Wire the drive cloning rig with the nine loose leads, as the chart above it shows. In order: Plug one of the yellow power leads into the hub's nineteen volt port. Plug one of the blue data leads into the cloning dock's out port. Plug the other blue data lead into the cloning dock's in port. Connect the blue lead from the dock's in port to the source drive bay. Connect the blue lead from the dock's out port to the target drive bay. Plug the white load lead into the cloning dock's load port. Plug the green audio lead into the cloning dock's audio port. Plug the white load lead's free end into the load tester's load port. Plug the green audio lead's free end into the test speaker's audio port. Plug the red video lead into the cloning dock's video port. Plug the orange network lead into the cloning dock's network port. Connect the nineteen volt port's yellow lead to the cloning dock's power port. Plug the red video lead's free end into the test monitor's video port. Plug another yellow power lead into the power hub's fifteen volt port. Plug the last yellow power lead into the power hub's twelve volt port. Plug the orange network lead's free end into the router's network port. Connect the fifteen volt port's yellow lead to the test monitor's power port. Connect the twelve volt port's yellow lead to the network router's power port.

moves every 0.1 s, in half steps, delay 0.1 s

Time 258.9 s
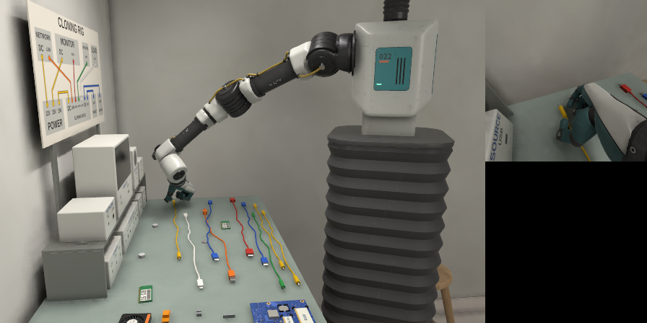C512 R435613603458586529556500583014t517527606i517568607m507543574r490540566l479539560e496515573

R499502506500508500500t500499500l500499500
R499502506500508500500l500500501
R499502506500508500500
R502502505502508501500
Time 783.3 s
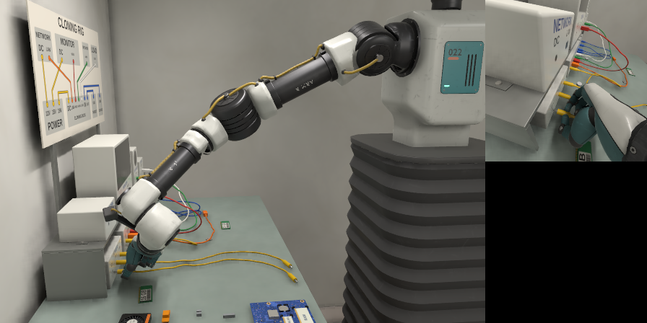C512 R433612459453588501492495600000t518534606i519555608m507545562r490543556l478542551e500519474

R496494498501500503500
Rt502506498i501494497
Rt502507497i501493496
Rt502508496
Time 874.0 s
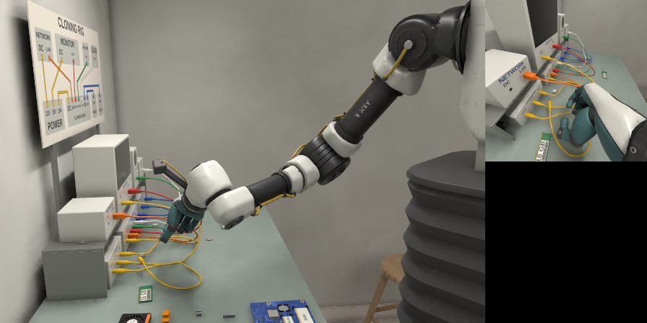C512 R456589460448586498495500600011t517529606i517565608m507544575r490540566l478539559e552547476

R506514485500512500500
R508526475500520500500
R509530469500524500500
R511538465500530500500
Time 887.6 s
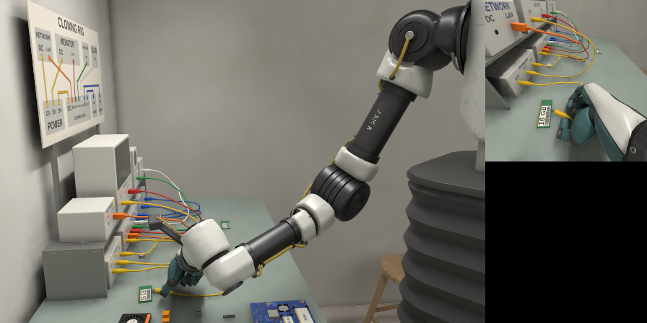C512 R460613445449586505510501599012t517528606i517566608m506544574r490540566l478540559e555558447

R494514504503506499500
R496514500
R498512499500502500500
R500510500
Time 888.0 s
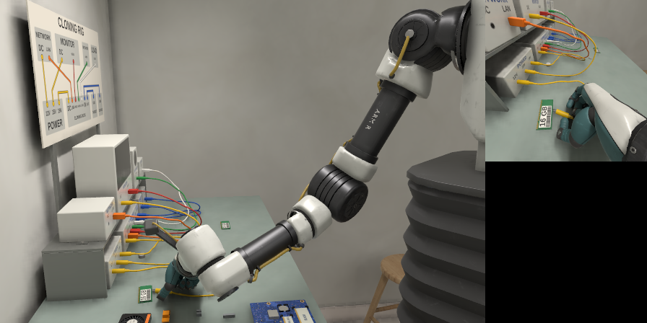C512 R459616446449586507513499599012t517528606i517566608m506544574r490540566l478540559e553558444

R500504500
hold
hold
R502500501t500505500i500495500
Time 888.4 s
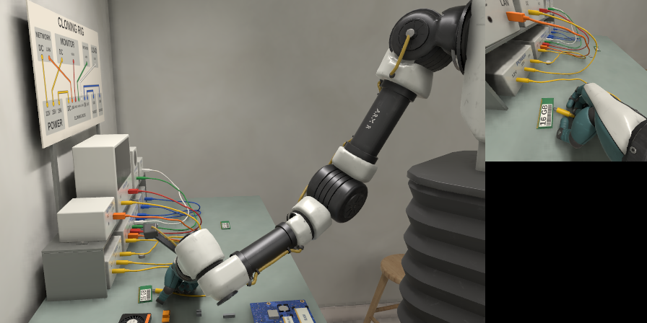C512 R458618446449586507514500599012t517528606i517566608m506544574r490540566l478540559e552558443

hold
hold
Ri501495500
hold
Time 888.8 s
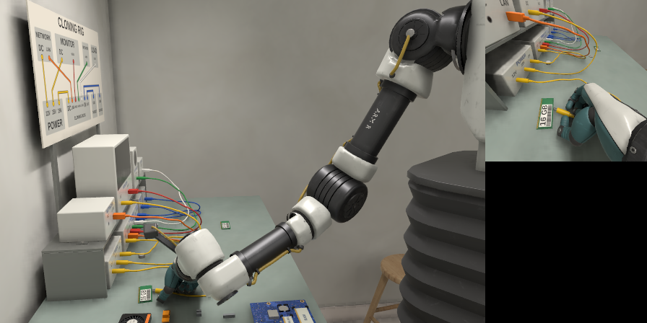C512 R458618446449586507514500599006t518532606i518562608m506544574r490540566l478540559e552558443

Rt500502500i501495500
Rt500503500i500495500
Ri500495500
Rt500499500i500499500
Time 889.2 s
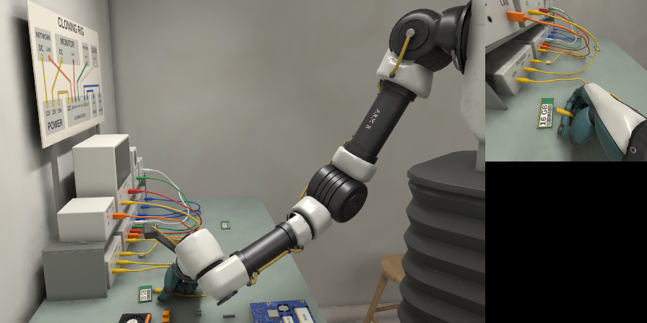C512 R458618446449586507514500599001t518534606i519557608m506544574r490540566l478540559e552558443

Rt500502499i501497498m500500499r500500499
Rt500506497i501494496m500500497r500500497l501500497
Rt500509496i501492495
Ri501493496m500500497r500500497
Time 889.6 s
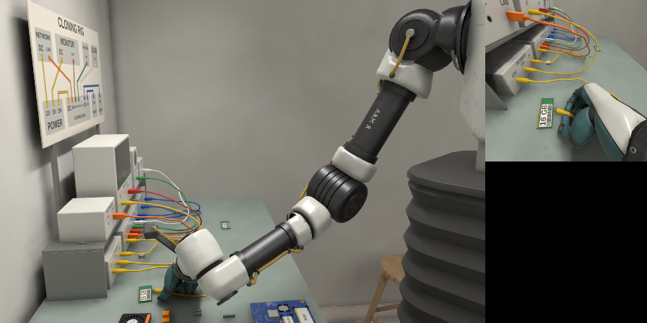C512 R458618446449586507514500599000t518535605i519556607m506544572r490540564l479540558e552558443

R503498499t501509496i502492496m500500497r500500497l501500498
Rm500500497l500500498
Rm500500497r500500497l500500498
Ri501491495m500500497r500501497l500500498
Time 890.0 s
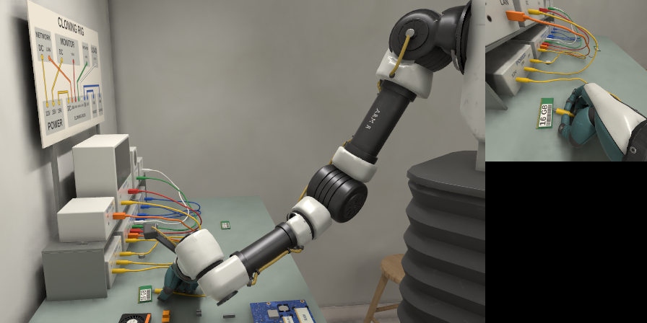C512 R458618446449586507514500599000t518535605i520556608m506544569r490540561l479540555e552558443

Rt500507497i500492496m500500497l500501498
R503492499m500500497r500501498l500501498
R503480499t500508496m500500497r500501498
R500468500t501507497m500501498l500501498
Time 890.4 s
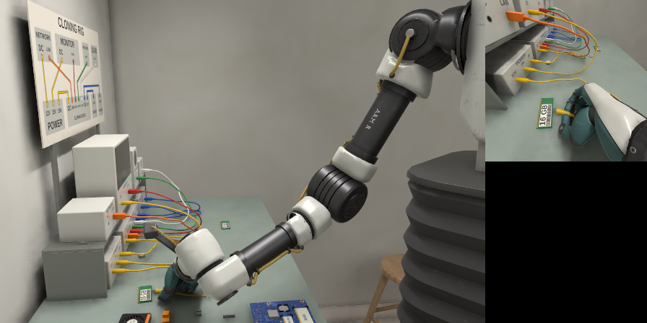C512 R458618446449586507514500599000t518535606i519555608m506544565r490541558l478541552e552558443

R498460506502496501500t501504498i501495497m500501498r500501499
R495452511502492501500t501503499i501496498m500501499r500501499
R494440519502488501500
R489424526504484500500m500500501l501500501
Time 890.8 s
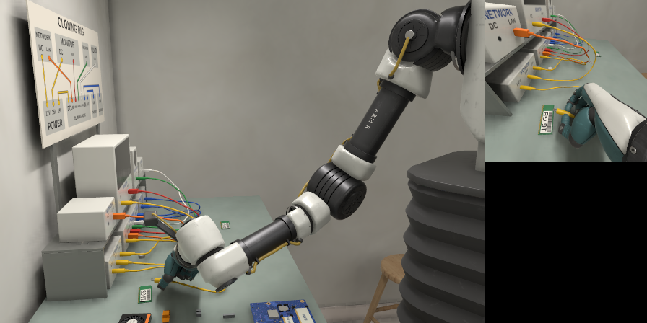C512 R458610447449586506511499599000t518535606i519555608m506545562r490542556l478541551e553558448

R488412534506480501500
R480406537507480499500
R466408538507480499500
R451420533506482496500
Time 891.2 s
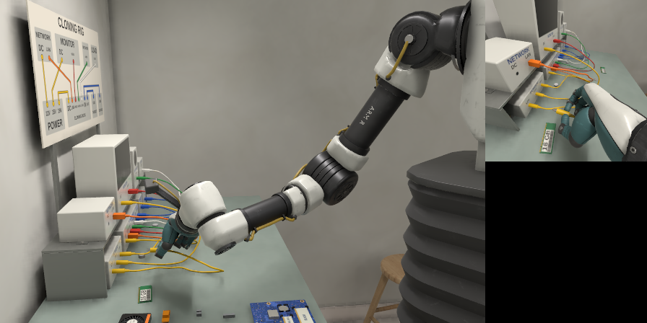C512 R454594454449586503498495600000t518535606i519555608m506545563r490542556l479541551e552554461

R442438528506486496500
R442458519504490495500
R447472512504494495500
R455482504
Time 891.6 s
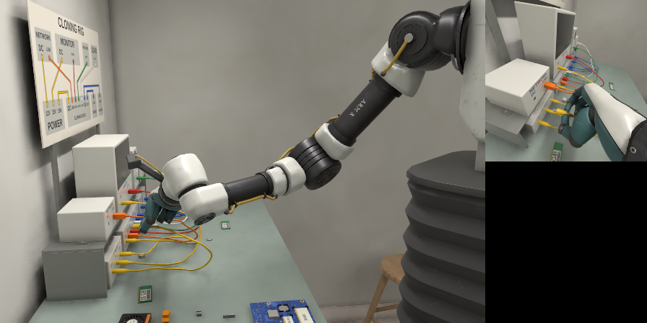C512 R443584459451587501489492599000t518535606i519555608m506545563r490542556l479541551e544547467

R463490499
R477494499501500498500
hold
R498496499
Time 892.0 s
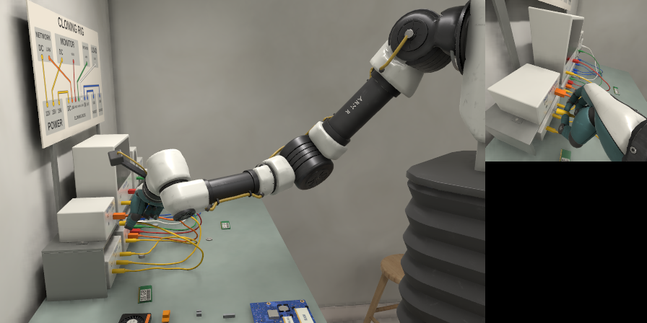C512 R436582459453588502488491599000t518535606i519555608m506545563r490542556l479541551e539545462

hold
R503496499
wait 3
R498496499
R494498499501502498500
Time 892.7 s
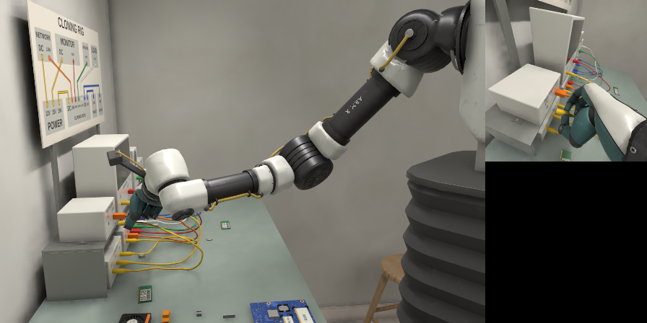C512 R436582459453588502488491599000t518535606i519555608m506545563r490542556l479541551e538545461

R490498498
R491498496499502497500
R491496496499502497500
R492496499
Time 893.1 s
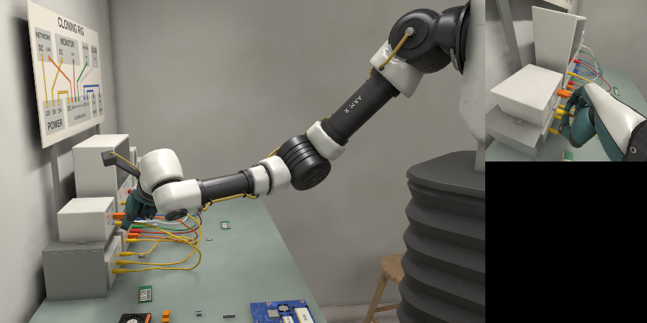C512 R434582459454589502489492599000t518535606i519555608m506545563r490542556l479541551e537545459

R492496499
R492498499
hold
Rt501504498
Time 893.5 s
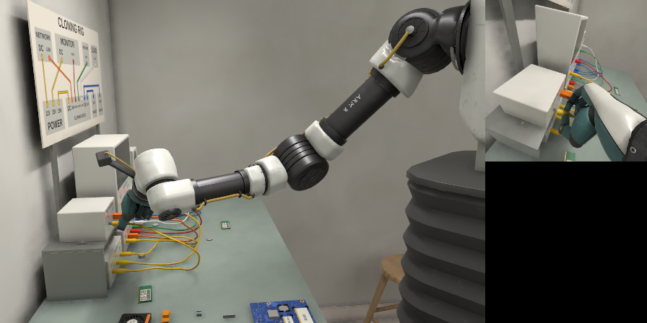C512 R432583459455589503490492599000t517535606i519555608m506545563r490542556l479541551e535544456

Rt502505497i501495497
Rt502506497i501494497r499501500
Rt502507497i501493496m500500499l500500499
R501494498501500503500t501508496i501492495
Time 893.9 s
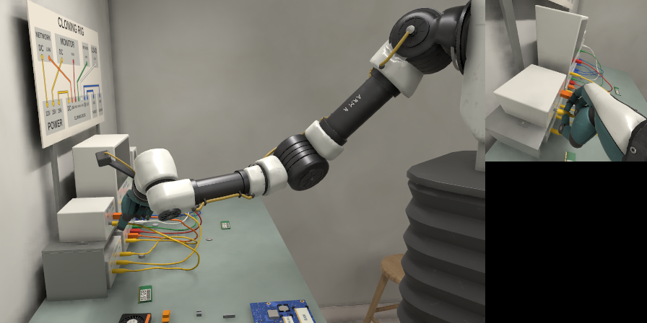C512 R432583459455589502489492599000t518535606i519555608m506545563r490543556l479541552e535544456

R499494497501500507500t502509496
R498496499500500511500
R496494498499500513500
R496494498499500513500
